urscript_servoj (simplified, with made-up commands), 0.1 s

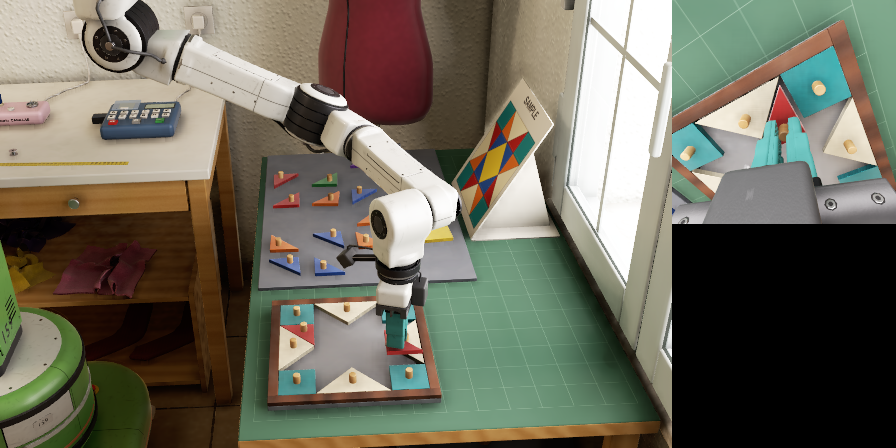R joints 7 68 81 58 -67 -85 -46, 781 -389 799, 0 0 -100, -32 -95 0, 10. Torso joints 400. Base. Camera 653 -1467 1652, 3 86 -51, 100 -5 -3
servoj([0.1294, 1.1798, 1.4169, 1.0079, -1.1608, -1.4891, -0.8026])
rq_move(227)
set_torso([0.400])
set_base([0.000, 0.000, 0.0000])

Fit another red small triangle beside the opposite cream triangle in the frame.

servoj([0.1333, 1.1714, 1.4179, 0.9961, -1.1546, -1.4790, -0.7965])
rq_move(255)
set_base([0.000, 0.000, 0.0001])
